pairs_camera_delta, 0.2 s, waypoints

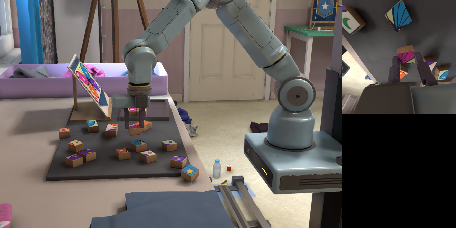R -91 28 1311, -1 96 30, -98 5 -22, 31. Camera 482, 1 -96 -30

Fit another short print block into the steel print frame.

position x=+0 y=-28 z=+26 rotation rx=+0.0 ry=+1.3 rz=+0.4 grip=-4
